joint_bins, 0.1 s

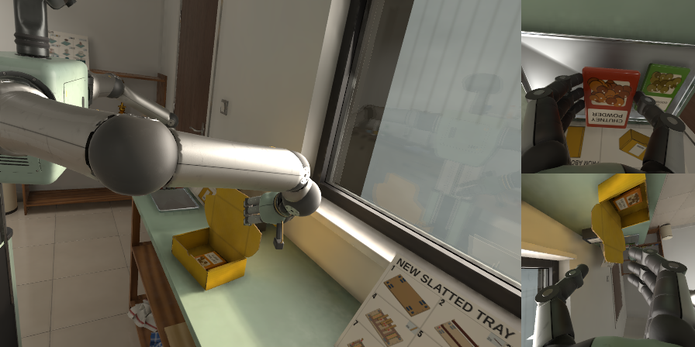R joints 97 51 -106 83 -40 48 -37, 613 -159 309, 0 82 -58, -100 1 1, 60, tips 0 -39 145, 23 38 147, 0 38 147, -23 38 147. L joints 87 85 -115 81 -61 4 11, 379 641 71, 1 0 -100, -24 97 -1, 72, tips 0 47 145, 23 -43 146, 0 -43 146, -23 -42 146. Torso joints 833. Base. Camera 344 -882 669, 30 90 -31, 95 -27 15

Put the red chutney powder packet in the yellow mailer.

128 128 128 128 128 128 128 122 128 128 128 128 128 128 128 128 128 128 128 128 128 128 129 128 127 128 128 116 128 128 128 128 128 128 128 128 128 128 128 128 128 128 128 128
